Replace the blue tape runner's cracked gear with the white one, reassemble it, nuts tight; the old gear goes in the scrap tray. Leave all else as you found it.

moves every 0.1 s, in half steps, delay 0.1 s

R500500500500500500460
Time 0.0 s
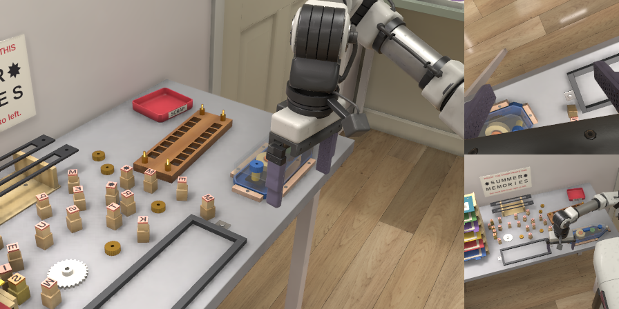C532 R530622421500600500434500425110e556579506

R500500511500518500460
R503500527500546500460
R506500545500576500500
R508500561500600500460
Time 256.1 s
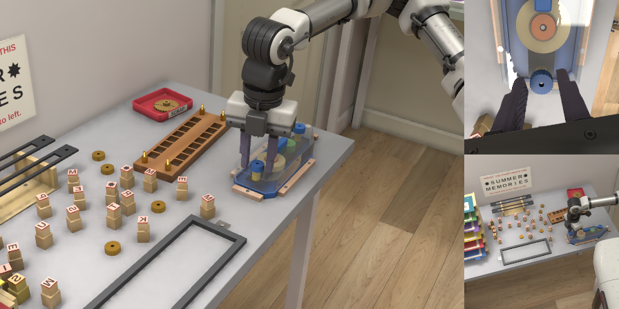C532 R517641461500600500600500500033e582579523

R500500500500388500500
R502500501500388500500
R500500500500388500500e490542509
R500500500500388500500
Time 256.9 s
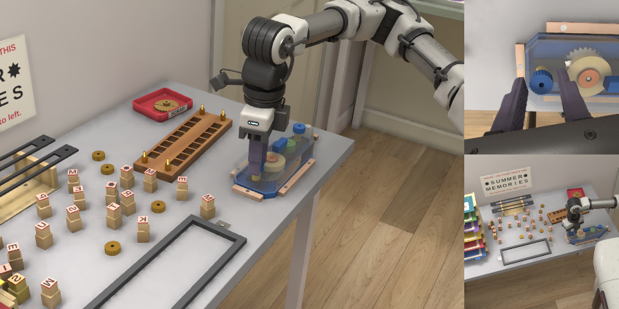C532 R517641461501600500499500600033e579594526

R500500500499388502500e497514501
R500500500500388500500e500500500
R500500500500388500500
R500500500500388500500e502498501
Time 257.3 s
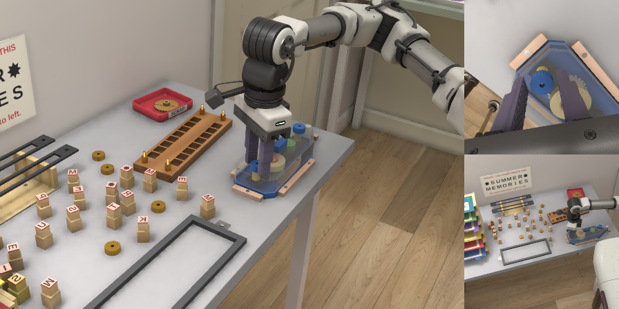C532 R517641461500600500428500570033e578596526

R500500500500388500500e503488499
R500500500500388500500
R500500500500388500500e497512501
R500500500500388500500e502498501
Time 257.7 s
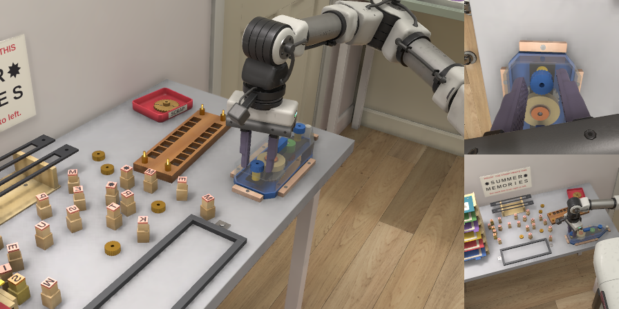C532 R517641461500600500400500498033e578596526

R500500500500388500500
R500500500500388500500
R500500500500388500500e504496501
R500500500500386500500e504486500
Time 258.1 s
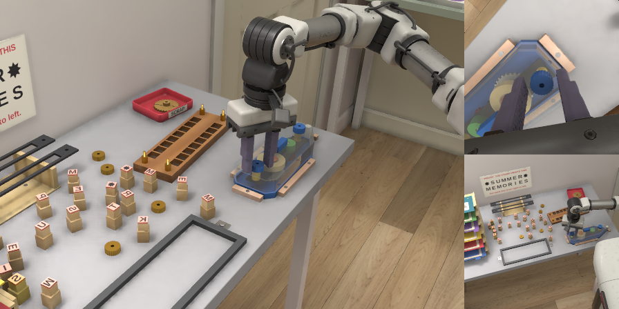C532 R517641461500600500424500435033e578597526

R502498501500386500500
R500500500500388500500e501492498
R500500500500388500500
R500500500500388500500
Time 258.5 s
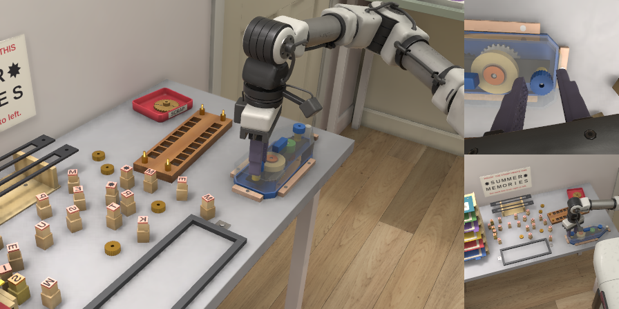C532 R517641461500600500493500400033e578595526

R500502500500388500500
R500500500500396500500
R500498500500432500500
R500500500500472500500
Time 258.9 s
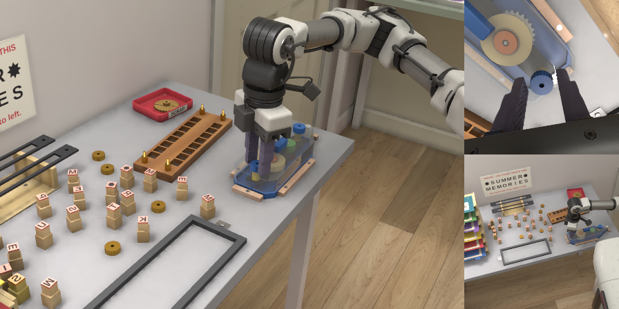C532 R517641461500600500565500424033e577601526

hold
R500500500500500500481
hold
hold
hold
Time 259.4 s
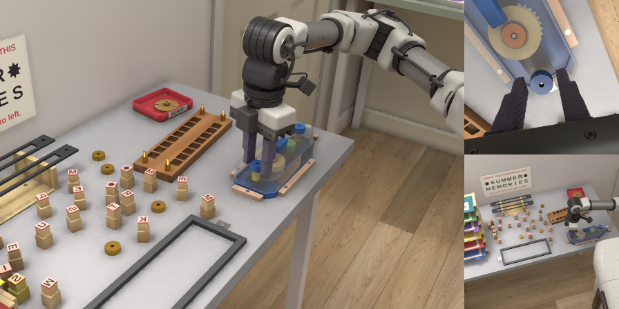C532 R517641461500600500567500425033e577601526

hold
hold
hold
hold
R500500500500544500500
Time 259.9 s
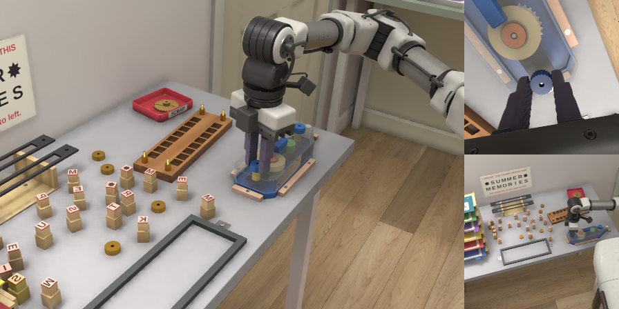C532 R517641461500600500565500424023e577601526

R500500500500588500500
R500500500500610500500e510462497
R500500500501612498500
R500500500501612498500
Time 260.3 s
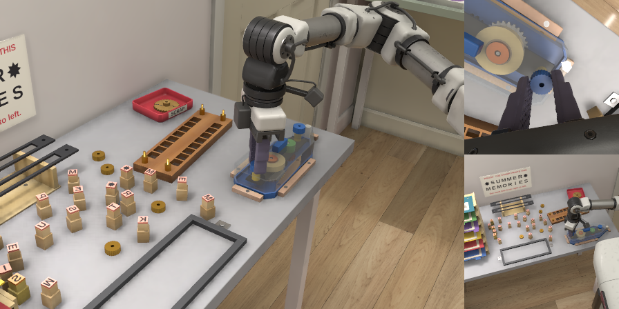C532 R517641461500600500505500400023e579594526

R500500500500612500500
R500500500502612501500
R500500500500612500500
R500500500500612500500
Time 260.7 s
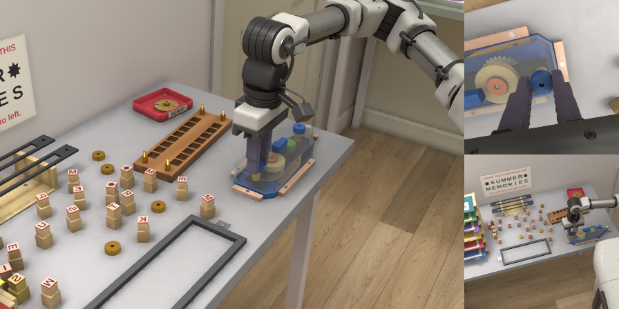C532 R517641461500600500433500426023e580588525

R500500500500612500500
R500500500500612500500
R500500500500612500500e504482495
R500500500500612500500e500498500
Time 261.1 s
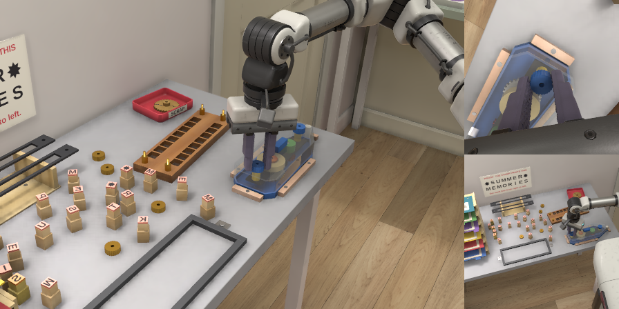C532 R517641461500600500400500496023e582581524

R500500500500612500500e500498500
R500500500500612500500e499504502
R500500500500612500500
R500500500500612500500e500498500
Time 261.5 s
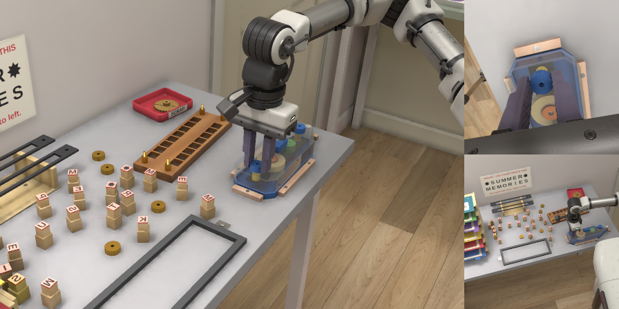C532 R517641461500600500433500575023e582581524

R500500500500612500500e500500500
R500500500500612500500e500500500
R500500500500614500500e499504502
R500500500500614500500
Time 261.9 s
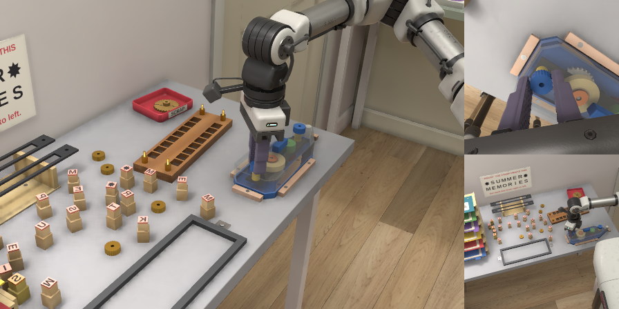C532 R517641461500600500506500600023e582581524

R500500500500610500500e499510504
R500500500500586500500
R501500498500476500500e501494498
R500500500500444500500
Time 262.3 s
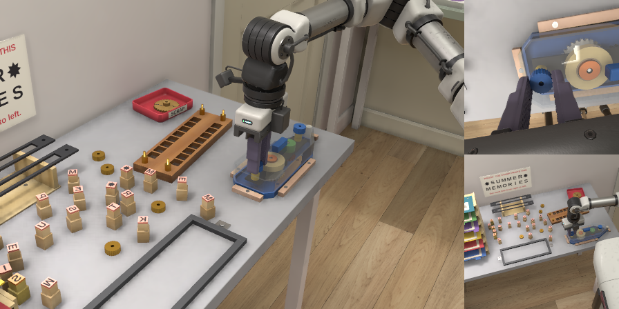C532 R517641461500600500526500596023e582581524

hold
hold
hold
R500500500500498500510
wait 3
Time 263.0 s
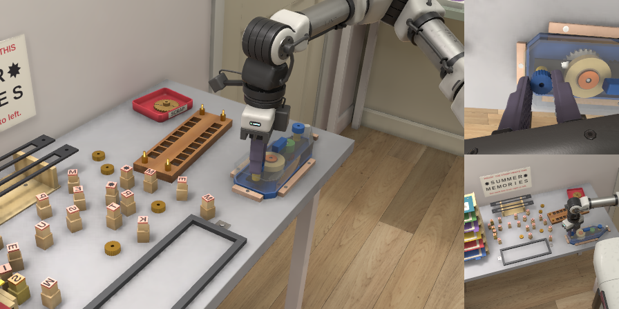C532 R517641461500600500523500597025e582580524

hold
hold
hold
hold
R500476500
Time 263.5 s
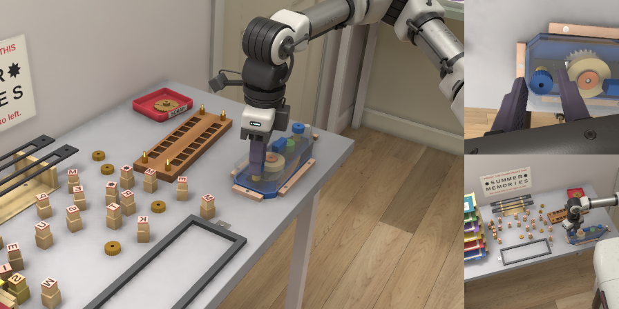C532 R517641461500600500522500597033e582580524

R501448498e501496498
R508422490e496498499
R517414479e497484492
R532416463e499466485
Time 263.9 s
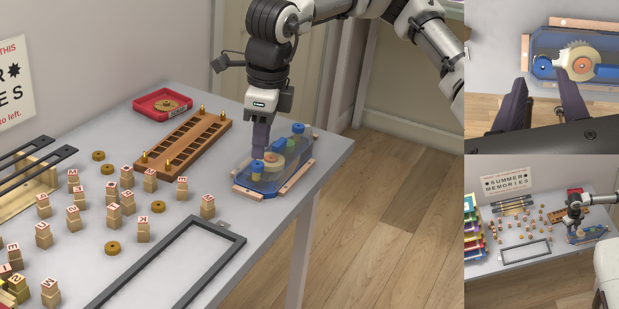C532 R518627459500600500523500597033e582578523

R544428446
R556446434
R558460433e487478484
R548476443e473506492
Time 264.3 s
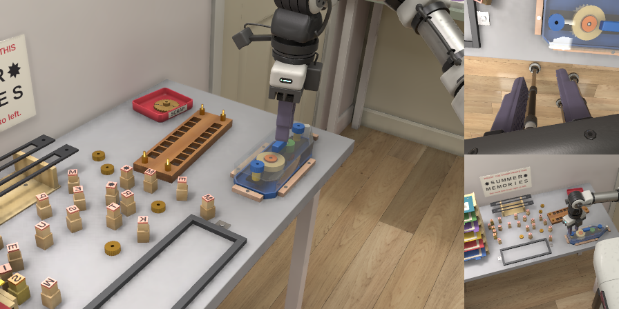C532 R530614445500600501522499597033e581571519

R532488461e475512497
R516496481
hold
hold
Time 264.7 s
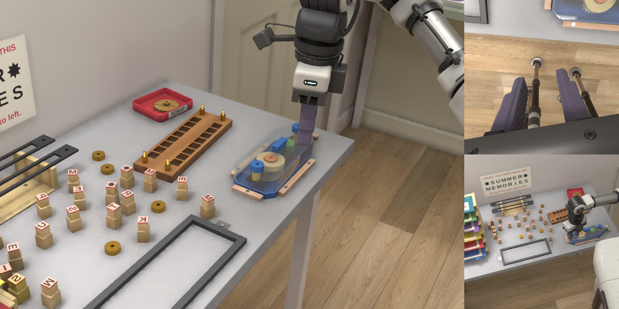C532 R533613442500600501523499597033e578572518

hold
hold
hold
hold
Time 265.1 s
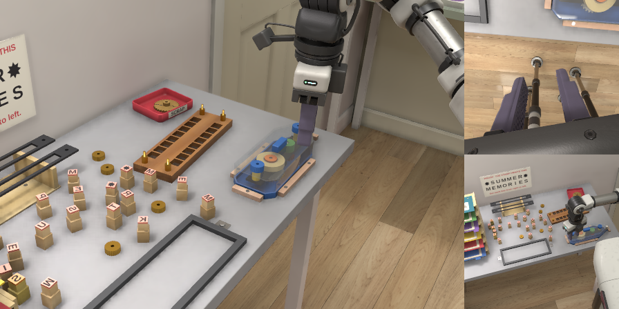C532 R533614442500600500523499597033e578572518

hold
hold
hold
hold
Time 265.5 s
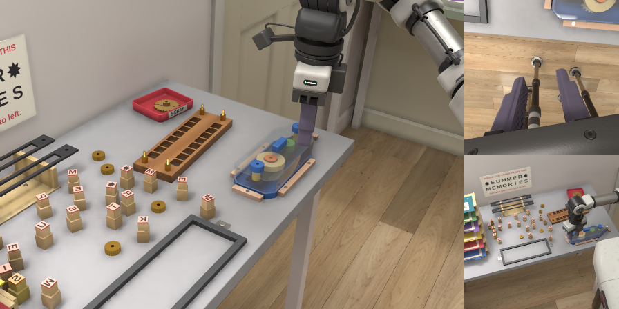C532 R533614442500600500523500597033e578572518

hold
hold
hold
hold
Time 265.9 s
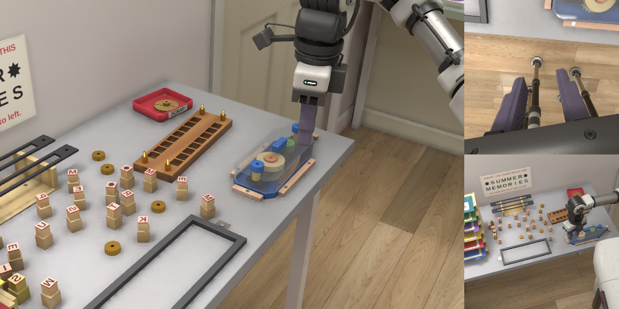C532 R533614442500600500523500597033e578572518

done
